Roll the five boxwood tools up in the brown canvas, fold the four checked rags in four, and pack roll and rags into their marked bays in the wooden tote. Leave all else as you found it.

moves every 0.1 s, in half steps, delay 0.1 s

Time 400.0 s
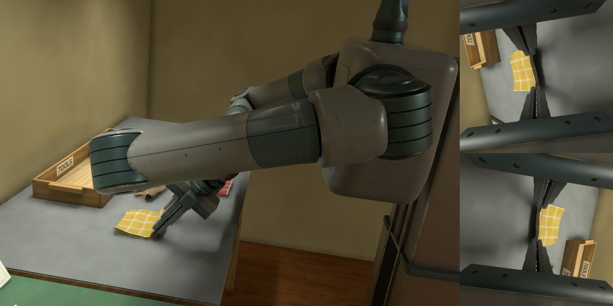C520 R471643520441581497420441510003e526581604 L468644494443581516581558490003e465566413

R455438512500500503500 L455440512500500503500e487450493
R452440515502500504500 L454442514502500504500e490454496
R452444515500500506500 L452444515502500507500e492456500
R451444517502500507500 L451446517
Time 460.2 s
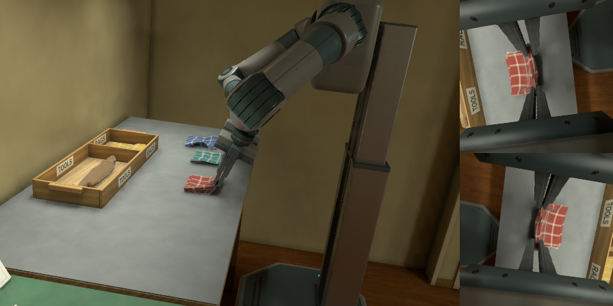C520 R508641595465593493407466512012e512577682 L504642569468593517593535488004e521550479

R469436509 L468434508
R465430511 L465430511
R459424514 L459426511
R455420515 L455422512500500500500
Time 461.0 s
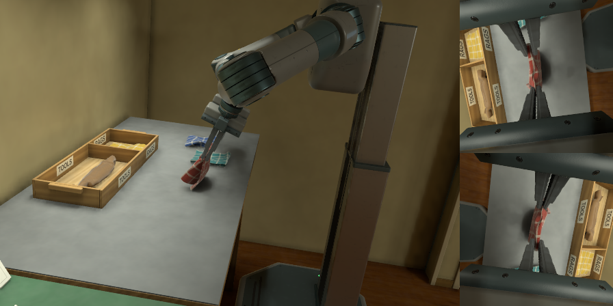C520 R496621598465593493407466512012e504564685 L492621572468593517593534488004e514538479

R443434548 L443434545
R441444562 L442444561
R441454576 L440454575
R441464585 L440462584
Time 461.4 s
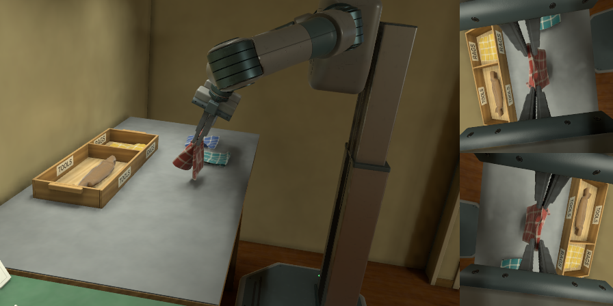C520 R487611603465593493407466512012e501557692 L484611578468593517593534488004e507532484

R441470591e505458593 L440468589
R440474592 L441472591
R440474592 L441476591
R441478588 L441478588
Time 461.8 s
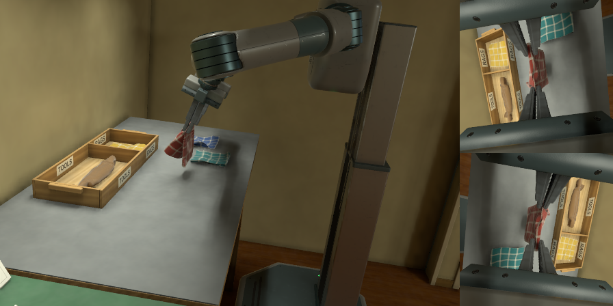C520 R478606616465593493407466512012e501551705 L474606590468593517593534487004e496531495

R443482583 L443482583e448488581
R445486578 L444486576
R447488573 L447488571
R448490569 L448492566
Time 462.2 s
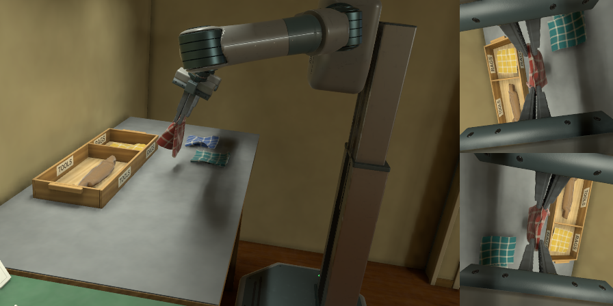C520 R469603628465593493407466512012e504546717 L466603603468593517593534487004e488529508

R448492566 L449494565
R449494565 L448494564
R448494564 L448494564
R452494559 L453496558
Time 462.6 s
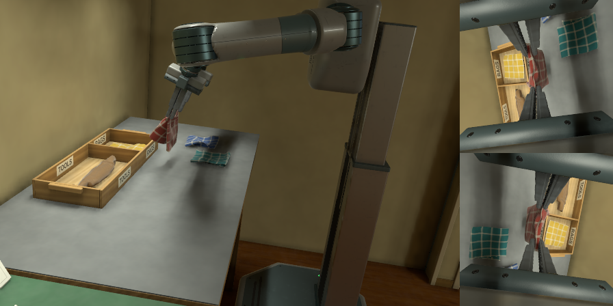C520 R461602638465593493407466512012e507543725 L457602613468593517593534487004e484528518

R459496552 L459496549
R471496536 L473498535
L484498520
hold
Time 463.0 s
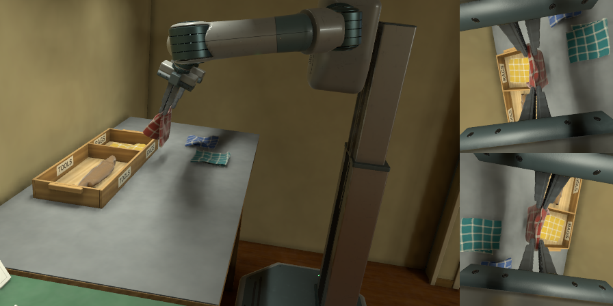C520 R454601646465593493407466512012e509541730 L451601621468593517593534487004e481528526

hold
L501500499
hold
hold
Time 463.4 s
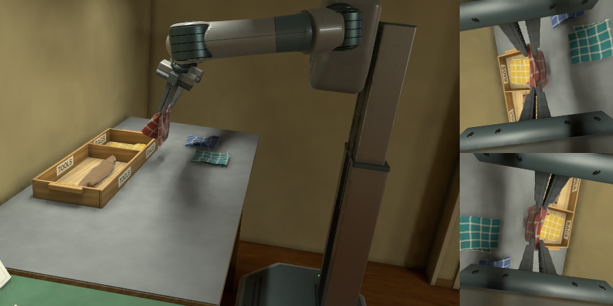C520 R453601647464593493407465512012e509541731 L450601622468593517593534488004e480528527

hold
hold
hold
hold
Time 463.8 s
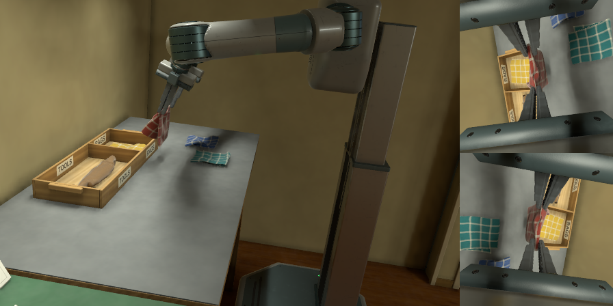C520 R453601647464593493407465512012e509541731 L450602622468593517593534488004e480528527

hold
hold
hold
hold
R482498505499500499500 L480498503499500499500
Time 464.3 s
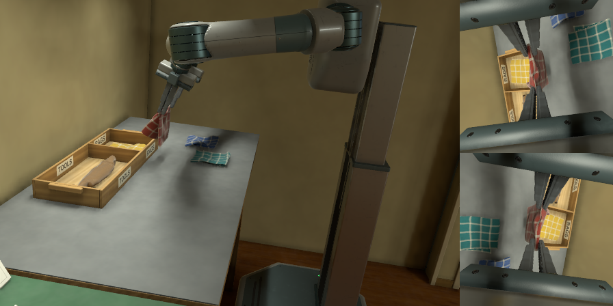C520 R453601647465593493407465512012e509541730 L450602622468593517593534488004e480528527

R456498508 L456498505500500497500
R428498512498500496500 L428496512498500496500
R408498515498500496500 L408496512500500494500
R399496517500500494500 L397496515e486488547
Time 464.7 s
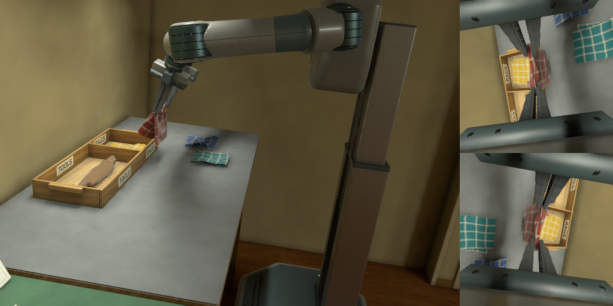C520 R446602648466594492406467512012e509541730 L443602623470594517594533487004e480528528

R393496517 L394496515500498494500
R393494517498502496500 L391496515
R392494518498502496500 L391496515498500496500
R392496518498500496500 L391498515500500497500
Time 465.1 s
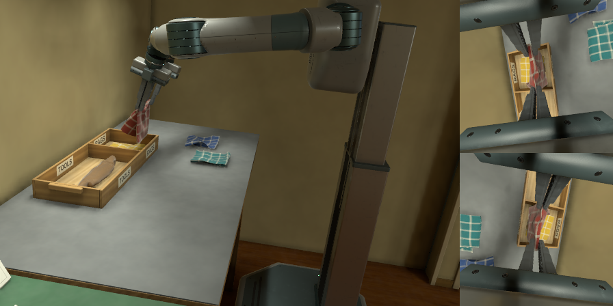C520 R431602651469595492405470513012e505538724 L427602625473595516595529488004e478526535

R392498518500500497500e464478430 L393498517500500497500
R396502517500500497500 L397504515500500497500
R403506515500500497500 L404510514500500497500
R418514513 L418516511500500497500
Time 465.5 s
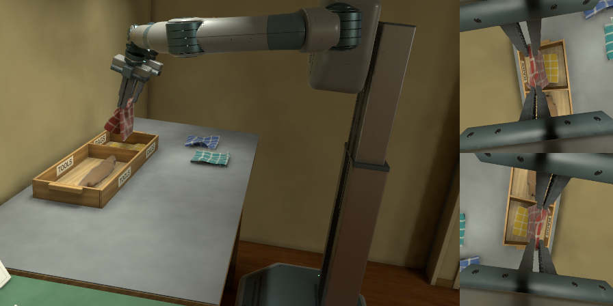C520 R414602653472596492404473513012e500536715 L411602628475596516596527487004e476527546

R431518512 L434522509
R446524510 L448528506
R454528508 L456532505
R461534507 L460534504
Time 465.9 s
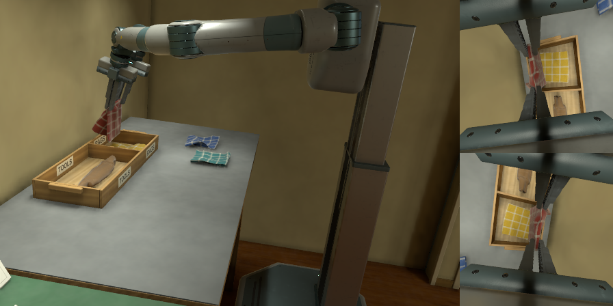C520 R404605655473596491404475513012e496535704 L400606630477596516596525487004e476529557

R463536507 L465536502
R470538505502502504500 L472538504499498504500
R480536503502502507500 L479536502500498508500
R493536502502502510500 L492534500500500511500
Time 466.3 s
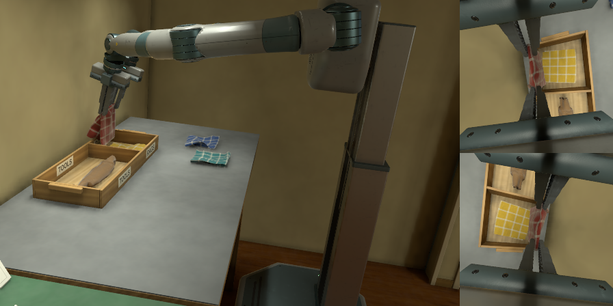C520 R398611656473596491404474513012e495537696 L394611630476596516596526487004e476532565

R506534500502500513500 L504534498502500513500e504520487
R518534501503500514500 L520534497500500514500
R528532496502500516500 L530534495502500516500
R537532496502500516500 L537532493502500516500
